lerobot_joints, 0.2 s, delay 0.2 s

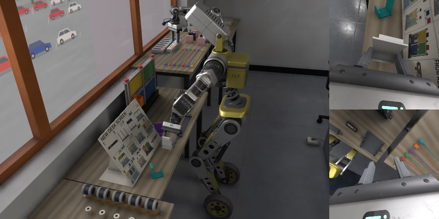R joints 148 49 -130 92 -56 98 160, 419 -300 423, 0 0 -100, 79 -62 0, 51. L joints 63 78 -116 132 -154 99 -24, 233 438 60, 8 70 -71, 99 -10 0, 57. Torso joints 379. Base. Camera -246 1697 1055, 31 -81 -50, -94 -34 -4
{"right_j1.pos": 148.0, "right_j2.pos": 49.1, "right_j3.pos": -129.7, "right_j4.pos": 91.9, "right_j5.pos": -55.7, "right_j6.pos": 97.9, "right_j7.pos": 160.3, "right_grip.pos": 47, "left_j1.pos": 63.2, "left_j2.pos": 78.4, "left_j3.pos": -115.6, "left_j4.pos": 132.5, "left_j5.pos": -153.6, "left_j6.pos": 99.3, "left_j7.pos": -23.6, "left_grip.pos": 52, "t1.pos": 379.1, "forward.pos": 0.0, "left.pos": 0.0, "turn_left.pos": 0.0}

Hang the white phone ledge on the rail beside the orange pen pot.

{"right_j1.pos": 147.9, "right_j2.pos": 49.1, "right_j3.pos": -129.7, "right_j4.pos": 91.8, "right_j5.pos": -55.7, "right_j6.pos": 97.8, "right_j7.pos": 160.2, "right_grip.pos": 47, "left_j1.pos": 64.1, "left_j2.pos": 76.5, "left_j3.pos": -114.4, "left_j4.pos": 133.4, "left_j5.pos": -151.4, "left_j6.pos": 102.0, "left_j7.pos": -23.9, "left_grip.pos": 48, "t1.pos": 379.1, "forward.pos": 0.0, "left.pos": 0.0, "turn_left.pos": 0.0}
